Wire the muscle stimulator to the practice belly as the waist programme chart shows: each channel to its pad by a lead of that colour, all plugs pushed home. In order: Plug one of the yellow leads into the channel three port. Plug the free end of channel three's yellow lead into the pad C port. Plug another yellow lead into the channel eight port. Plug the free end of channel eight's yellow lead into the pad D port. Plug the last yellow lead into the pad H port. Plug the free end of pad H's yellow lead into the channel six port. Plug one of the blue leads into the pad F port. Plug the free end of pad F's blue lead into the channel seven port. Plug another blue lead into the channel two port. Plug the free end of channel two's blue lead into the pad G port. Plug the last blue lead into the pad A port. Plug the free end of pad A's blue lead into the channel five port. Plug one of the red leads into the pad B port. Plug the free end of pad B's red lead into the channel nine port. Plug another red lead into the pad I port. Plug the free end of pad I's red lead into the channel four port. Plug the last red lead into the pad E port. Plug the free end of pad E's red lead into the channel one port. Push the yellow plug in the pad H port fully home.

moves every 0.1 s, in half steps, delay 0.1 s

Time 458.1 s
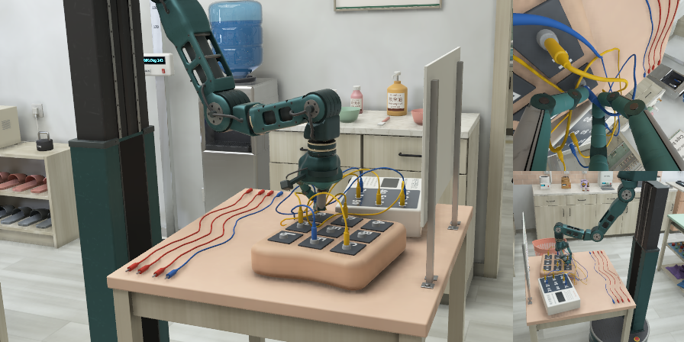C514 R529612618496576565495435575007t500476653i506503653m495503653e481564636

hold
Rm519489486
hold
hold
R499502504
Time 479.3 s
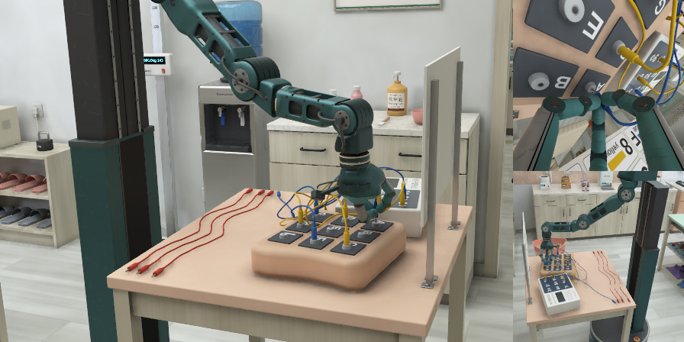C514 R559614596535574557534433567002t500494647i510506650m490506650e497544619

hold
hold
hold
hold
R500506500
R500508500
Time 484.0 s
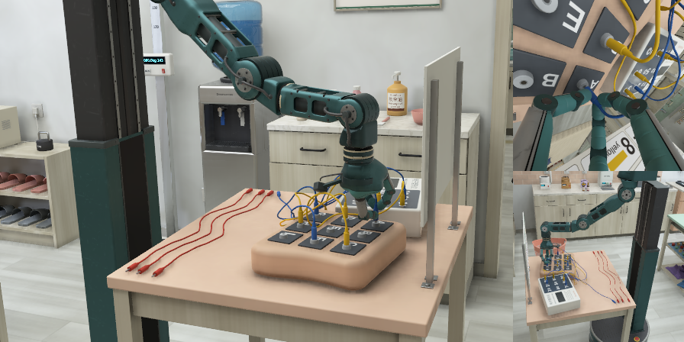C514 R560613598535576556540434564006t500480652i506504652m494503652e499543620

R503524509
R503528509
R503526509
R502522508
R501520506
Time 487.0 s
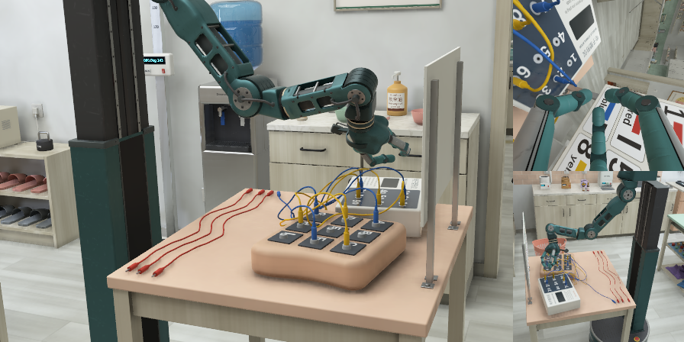C514 R578591644567548557565425486021t500481653i516509653m484509653e493559640

R475500631531526512500
R464506629529528518500
R453514623527528524500
R443520617528528529500
R433530607528530537500
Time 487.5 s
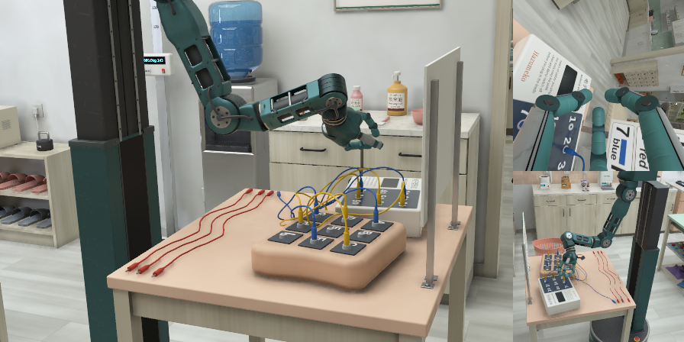C514 R568593677572548550569445452021t500481653i516509653m484509653e476570656

R423538597530530545500
R411542582528528554500
R404546568528524558500
R400548552527522563500
R398548541526522564500
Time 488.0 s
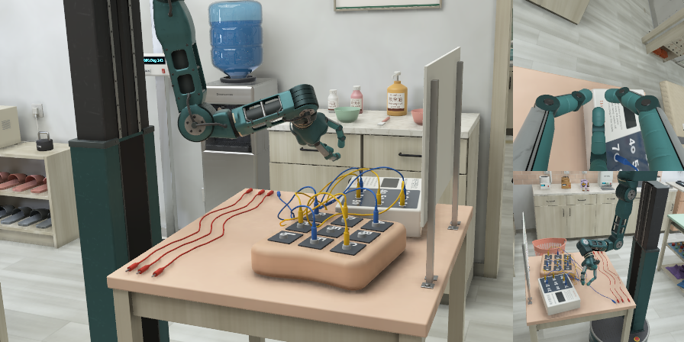C514 R544605698556568547568495427021t500481653i516509653m484509653e458574663

R401546534523524565500
R405544529522524566500
R411544526520526565500
R421544526518528566500
R437544524515530562500
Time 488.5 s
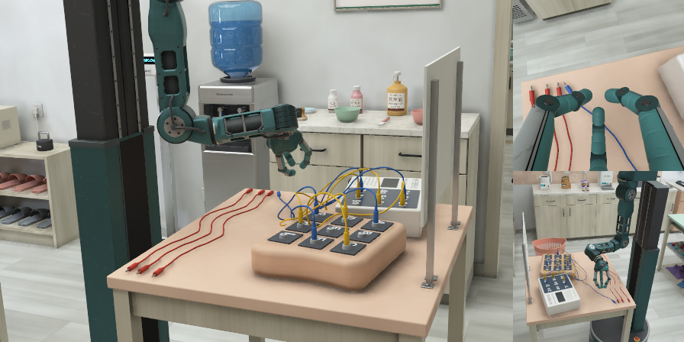C514 R518617706522582552536543417021t500481653i516509653m484509653e446574664

R454544524513528555500
R474538521510524546500
R488528514507520536500
R498516506505514521500
hold
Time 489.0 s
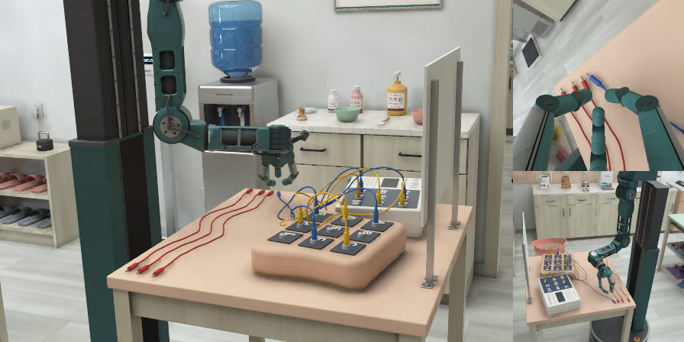C514 R511625711501582557500557418021t500481653i516509653m484509653e446574664

hold
hold
R501512527500498500500
R501526552499496502500
R501538554
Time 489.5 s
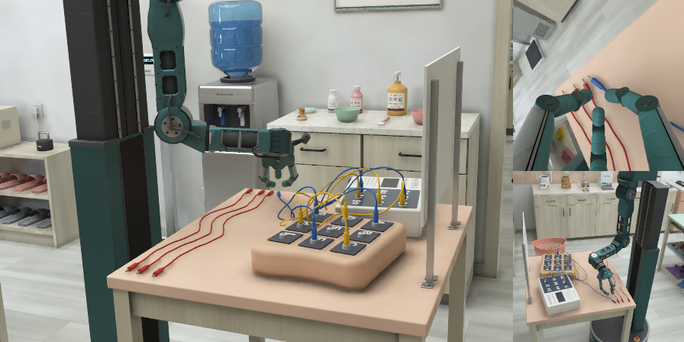C514 R511628716500582557500557418021t500481653i516509653m484509653e447574663

R501540544500498500500
R502534526501500498500
R506524509501506498500
R513514499508514498500
R519506496516522499500
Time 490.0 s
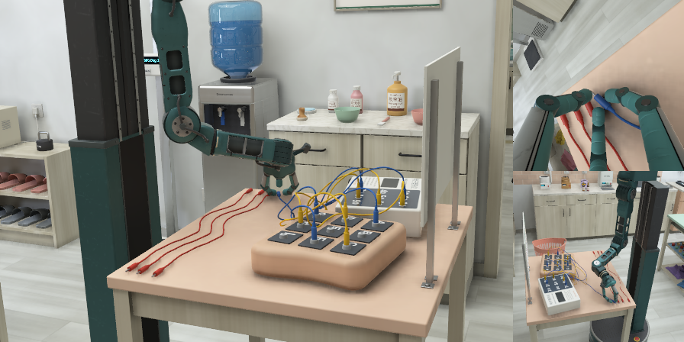C514 R512636722502581559497559419021t500481653i516509653m484509653e450574664

R521506495523526499500
R518506495527522497500
R508510496526510494500
R501514496522500496500
R498512499514496497500
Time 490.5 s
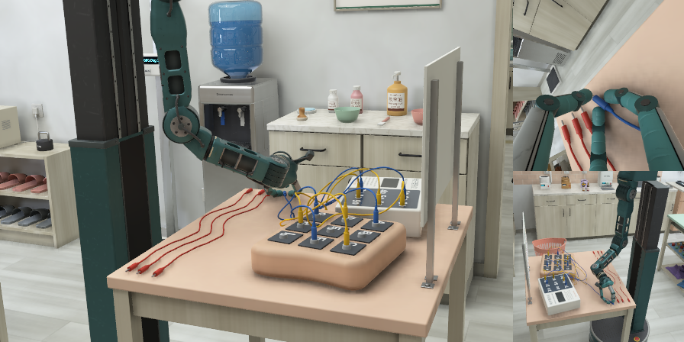C514 R516636721513566574489575435019t500481653i515508652m485508652e452574664

Rt500501499i501500500m499500500
R499512502t500502500m499501501
Rt500503500i500500501m500500501
R499512502t500503499i498499500m502499500
Rt500506497i494496497m506497497
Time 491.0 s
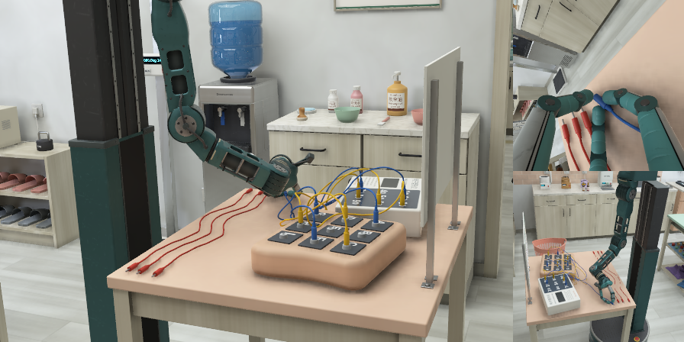C514 R516637721513563576490577437012t500484652i512507651m488507651e454574664

R498514503t500508496i491495495m509495495
Rt500504498i495497497m505497497
R499512502t500503499i493496497m507496497
Rt500502499i492495496m508496496
R499514502
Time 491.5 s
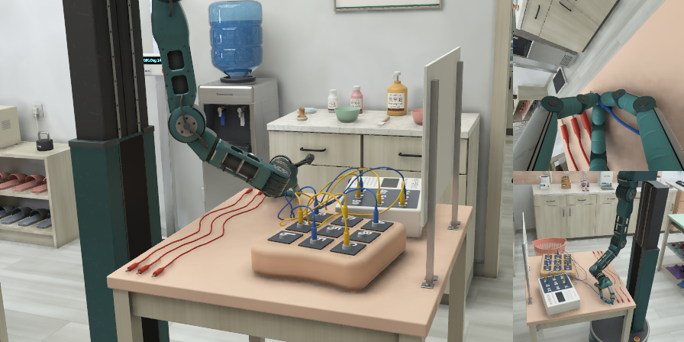C514 R516637721513563576490577437006t500491649i511506650m489506650e455574664

R499512502
R498504503
R496496502
R497486501
R499476502
R499468502
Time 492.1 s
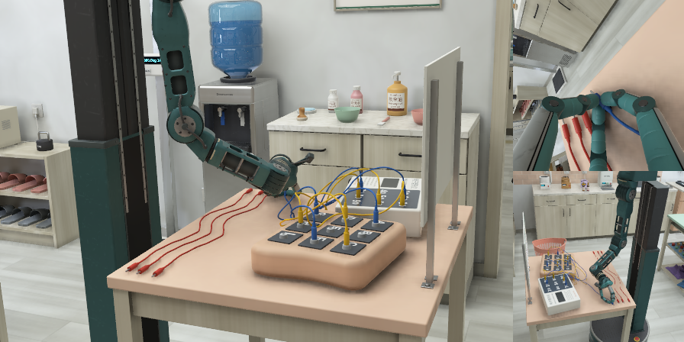C514 R516635721513564576490577437005t500492648i511506650m489506650e452575664

R498466499
R500476500500500500500
R500492500
hold
hold
